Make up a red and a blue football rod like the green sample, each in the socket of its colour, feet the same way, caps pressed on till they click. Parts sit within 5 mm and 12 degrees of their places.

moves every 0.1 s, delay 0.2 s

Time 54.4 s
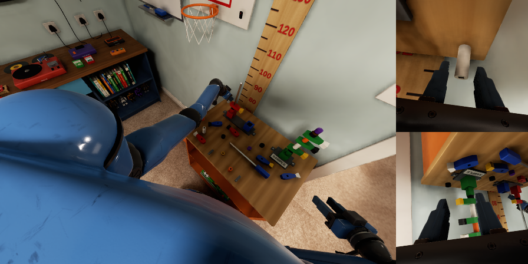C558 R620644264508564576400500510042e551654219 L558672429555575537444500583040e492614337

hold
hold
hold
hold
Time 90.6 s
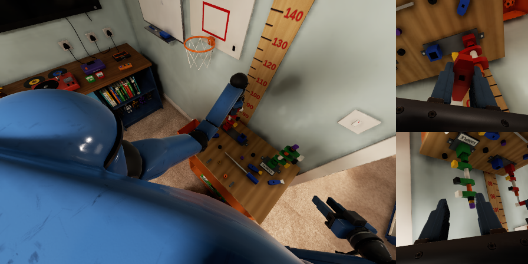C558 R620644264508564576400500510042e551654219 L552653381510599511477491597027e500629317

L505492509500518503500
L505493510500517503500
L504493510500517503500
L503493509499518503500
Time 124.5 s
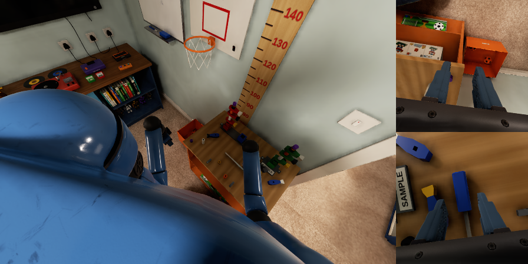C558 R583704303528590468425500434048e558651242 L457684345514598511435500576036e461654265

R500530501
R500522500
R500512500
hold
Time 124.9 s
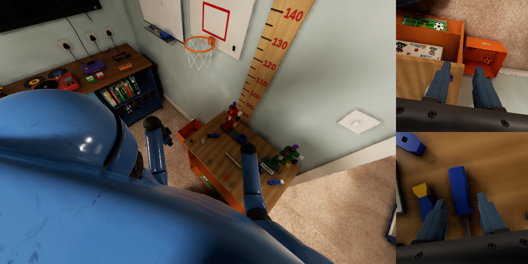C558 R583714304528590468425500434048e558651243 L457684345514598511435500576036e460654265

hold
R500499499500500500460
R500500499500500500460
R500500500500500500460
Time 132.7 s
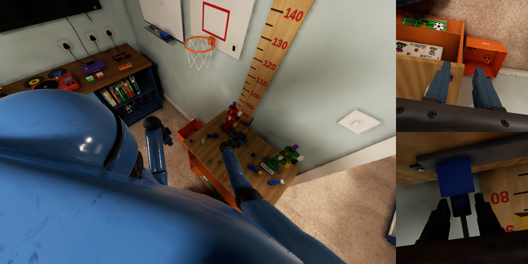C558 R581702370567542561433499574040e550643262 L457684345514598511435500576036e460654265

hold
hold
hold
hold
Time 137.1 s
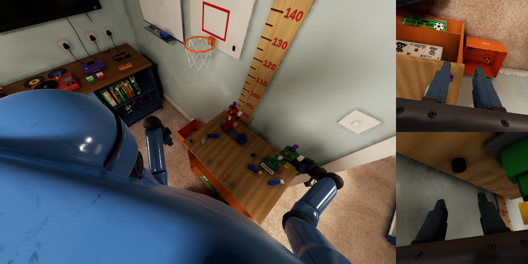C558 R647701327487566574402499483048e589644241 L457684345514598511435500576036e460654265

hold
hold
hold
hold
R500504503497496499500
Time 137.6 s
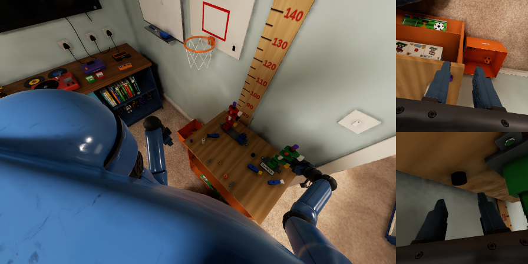C558 R646706327487566574401500483048e590644242 L457684345514598511435500576036e460654265

R499509506493493498500
R499513508492492498500
R499518507492493498500
R499518504494495498500
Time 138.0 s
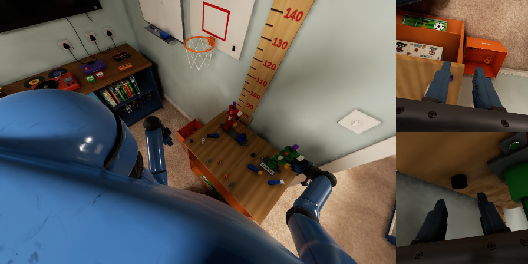C558 R646709329483571569403500477048e593642245 L457684346514598511435500576036e460654265

R499515500
R499509499499499500500
hold
hold
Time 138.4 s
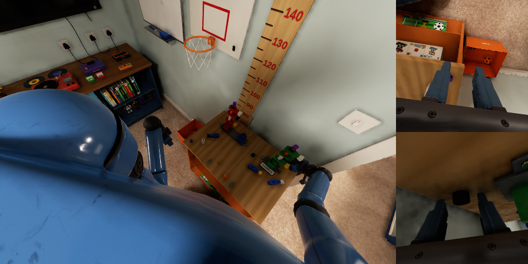C558 R645716330481575563404500471048e599636251 L457684345514598511435500576036e460654265

R500500500500500500460
R500500500500500500460
R500499500500500500460
hold
R500500500500500500462
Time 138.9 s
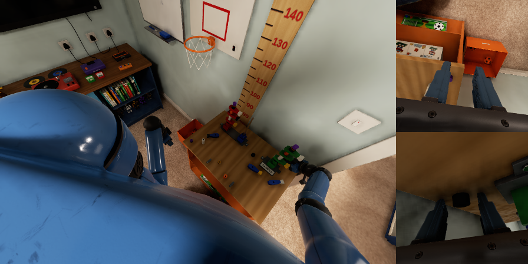C558 R645716331480575563405500470046e600635252 L457684345514598511435500576036e460654265

hold
hold
hold
hold
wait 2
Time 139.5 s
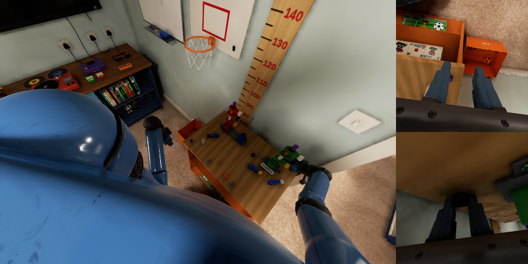C558 R645716331480575563405500470023e600635252 L457684345514598511435500576036e461654265

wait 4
R500488501
R501474501
R505461498502501500500
R510453495503502500500
R511450492504502500500
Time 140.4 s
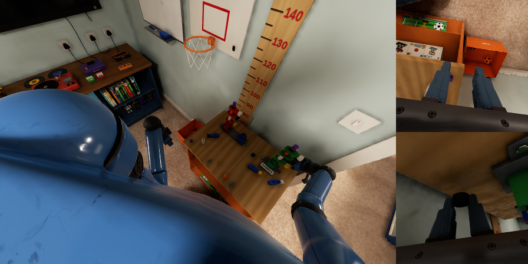C558 R646709331481575563404500470023e597638249 L457684345514598511435500576036e460654265

R510450489504502500500
R508451486503502500500
R505452483502502499500
R502452481502502499500
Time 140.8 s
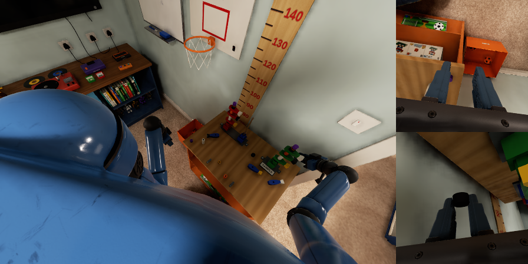C558 R650687327484572567403502474023e593642244 L457684345514598511435500576036e460654265

R499453478502502499500
R495454477501502498500
R490455477500503498500
R484456481498505499500
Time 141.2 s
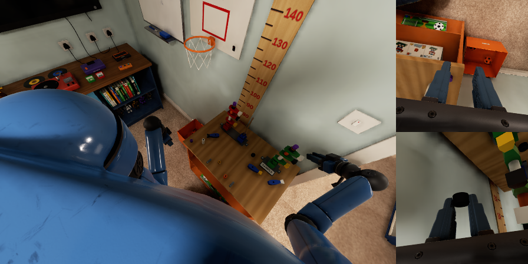C558 R651666318488571569403505478023e591644239 L457684345514598511435500576036e460654265

R478459487496507500500
R472465502494509501500
R469472517494512502500
R469482530495512503500
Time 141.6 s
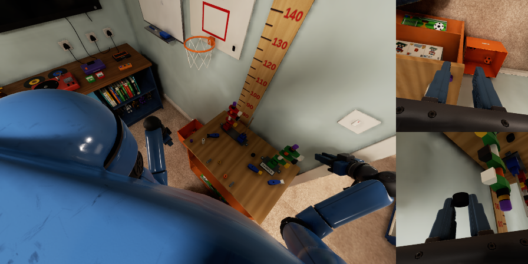C558 R643648311496574567401506487023e587646237 L457684346514598511435500576036e460654265

R471490538496511503500
R472496542497510503500
R473498543499509502500
R472500542499508501500
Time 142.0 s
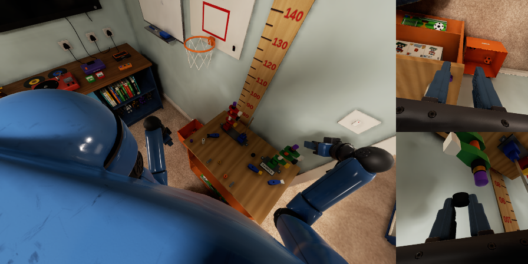C558 R630641324504579561400502504023e584646244 L457684345514598511435500576036e461654265

R470501541499507501500
R468501539500507501500
R466501537501506500500
R464501536502505500500
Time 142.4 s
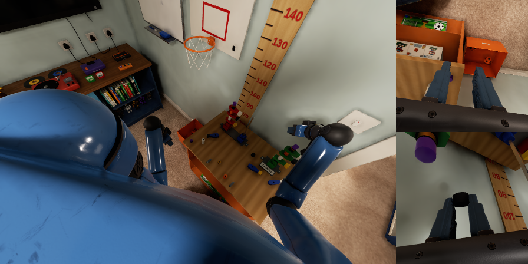C558 R617641343510580559401500517023e578644254 L457684345514598511435500576036e460654265

R462500534502505500500
R460500531502505499500
R460500529503504499500
R461502525504503499500
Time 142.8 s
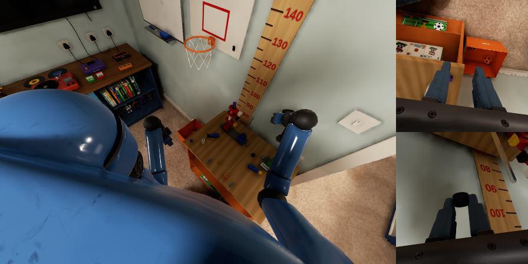C558 R600642358515579559403500525023e571642261 L457684345514598511435500576036e460654265

R464503520503503499500
R474506514502502500500
R483507509502501500500
R492505504
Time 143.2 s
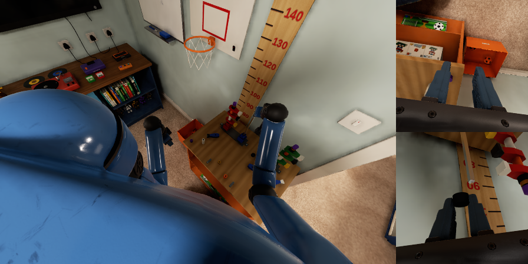C558 R584643369520576562405500530023e563641265 L457684345514598511435500576036e461654265

hold
hold
hold
hold
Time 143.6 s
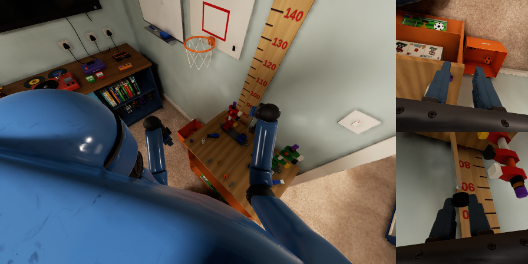C558 R581644370520575563405500531023e561641265 L457684345514598511435500576036e460654265

R500504499
R500509499
R500514500
R500515500
R500509500
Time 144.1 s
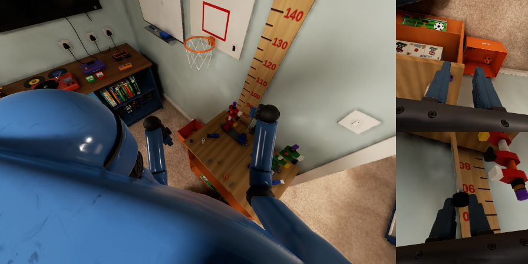C558 R581646370520575562405500531023e561642264 L457684345514598511435500576036e461654265

hold
hold
hold
hold
R500515500
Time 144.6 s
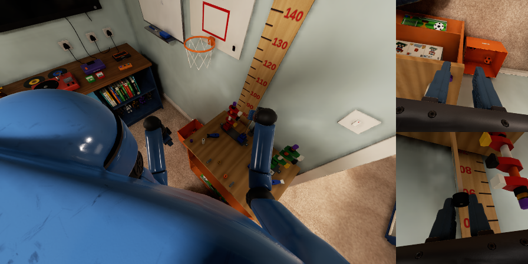C558 R581651370520575562405500531023e561642263 L457684345514598511435500576036e460654265

R500531500
R500541499
R500544500
R500546500
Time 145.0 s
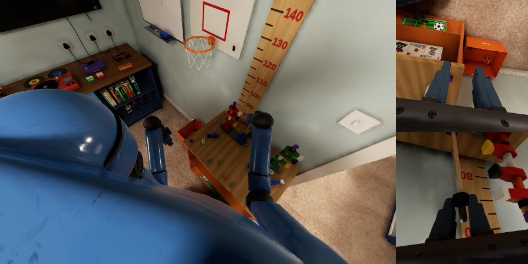C558 R581660370520575562405500531023e560644260 L457684345514598511435500576036e461654265

R500545499
R500544499
R500542500
R500536500
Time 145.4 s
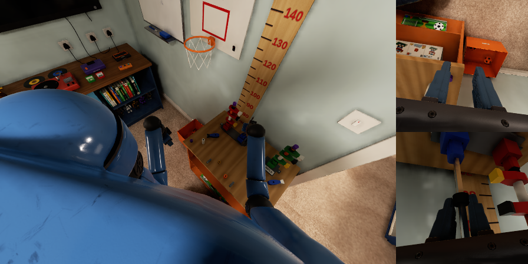C558 R581680370520575562405500531023e560646255 L457684345514598511435500576036e460654265

R500527499500500500517
R500516499
R500507500
R500502500
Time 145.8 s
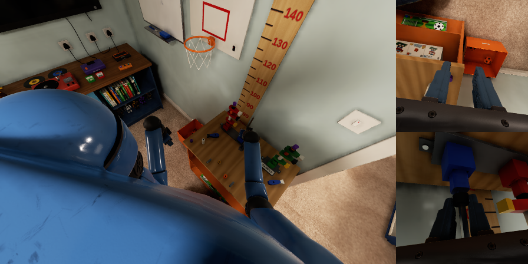C558 R581695370520576562405500531023e559647254 L457684345514598511435500576036e460654265

hold
hold
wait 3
R496496489
R493493477
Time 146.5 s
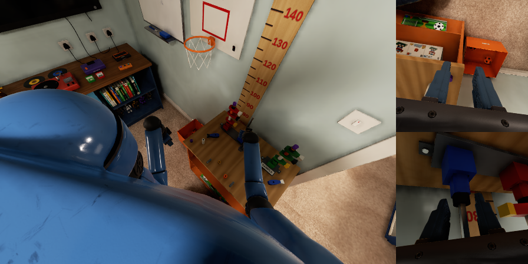C558 R581696370520575562405500531040e559647254 L457684345514598511435500576036e460654265

R498495470497497498500
R505499468493493497510
R511504471490490497500
R514507475488488496500
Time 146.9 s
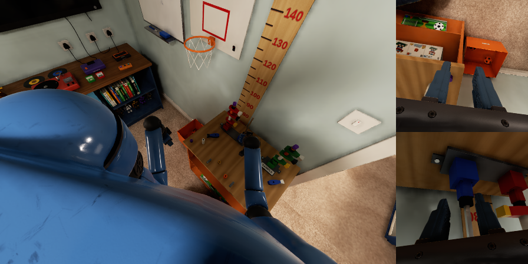C558 R580694360520577561404503528040e559650247 L457684346514598511435500576036e461654265

R514507477488487497500
R513506477489487498500
R511505477490486498500
R510504476491485499500
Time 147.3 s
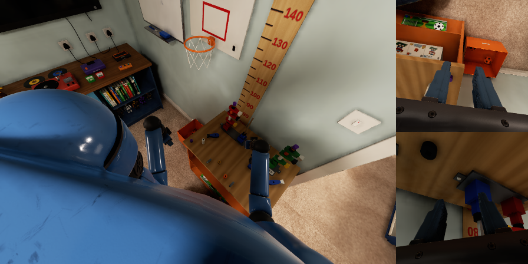C558 R586696349513586550401510508050e560651242 L457684345514598511435500576036e460654265

R509503477492485500500
R507502478493485500500
R506502479493484500500
R505501480494483501500
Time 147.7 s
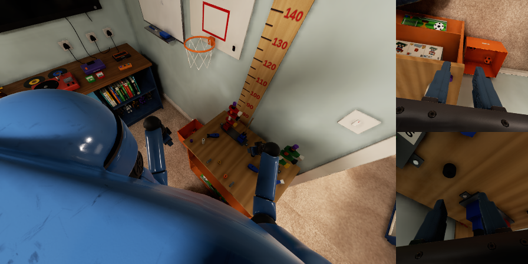C558 R590698339504591540402511484050e562651240 L457684346514598511435500576036e461654265

R504500480495483502500
R503500479496484502500
R502499480497483503500
R501499481498483503500
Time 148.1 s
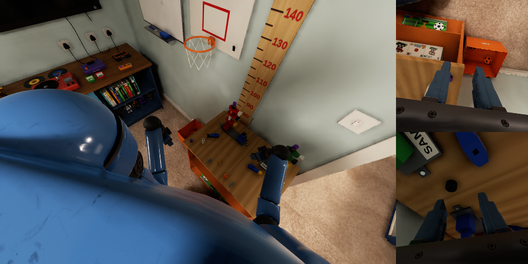C558 R592698329493594532409507459050e564651238 L457684345514598511435500576036e460654265

R501499481499483503500
R501500481500483503500
R500501483500485503500
R499503485500487503500
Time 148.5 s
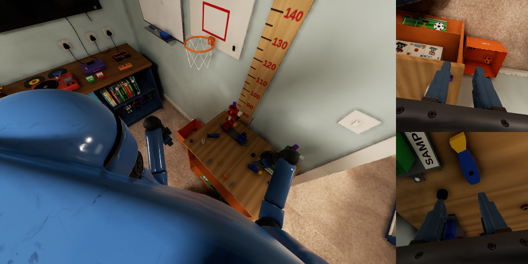C558 R592698321481594527423502436050e565652236 L457684345514598511435500576036e460654265

R500506489501490502500
R500508493501493501500
R500506497
hold
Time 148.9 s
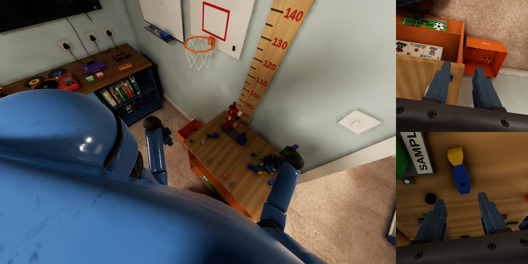C558 R592700315473593524436501424050e565652234 L457684345514598511435500576036e460654265

hold
R500499500
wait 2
R498509502503499505500
R495518503507499509500
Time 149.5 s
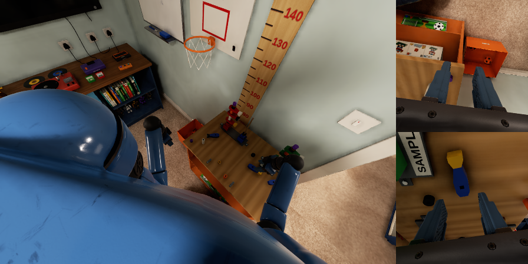C558 R592701315472593523437500423050e565652234 L457684345514598511435500576036e460654265

R495525504508500510500
R496528504508500510500
R498525502506500507500
R499520500503501503500
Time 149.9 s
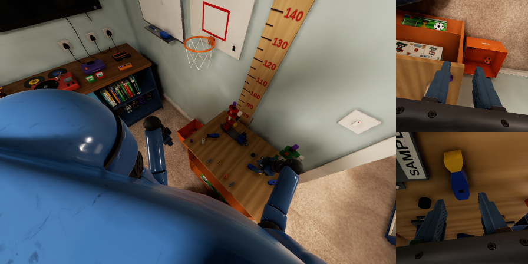C558 R591708316462588530437500422050e566652234 L457684345514598511435500576036e460654265

R499511500
hold
hold
R500500500500500500460
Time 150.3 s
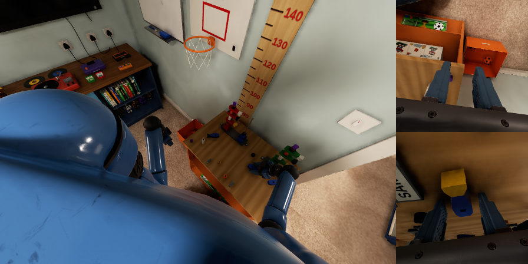C558 R590717316457583535437500422050e567652234 L457684345514598511435500576036e460654265

R500500500500500500460
R501499500500500500460
R500499500500500500460
R500500500500500500468
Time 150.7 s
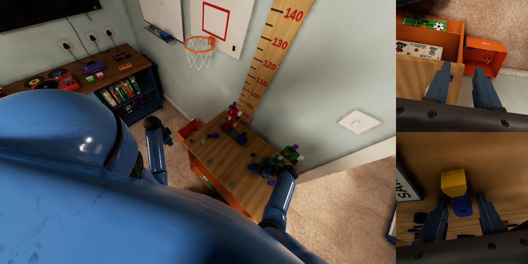C558 R590717317457583535437500422039e567652234 L457684345514598511435500576036e460654265

hold
hold
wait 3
R500486500
R499471502
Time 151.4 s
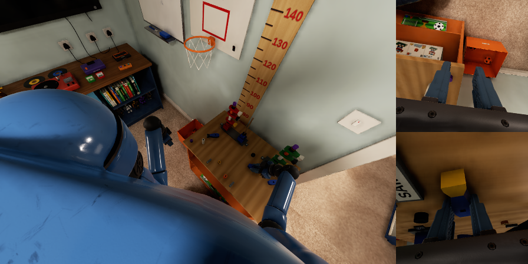C558 R590717317457583535437500422027e567652234 L457684345514598511435500576036e461654265

R498461512500501500500
R495456522
R492454528500502500500 L500500500
R490455529499502500500
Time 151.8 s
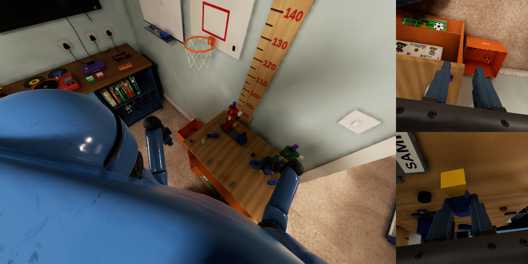C558 R590704320457583536436500423027e567652234 L457684346514598511435500576036e460654265

R488455529499502500500
R486455528500503500500
R485455528501503500500
R487455529501503500500
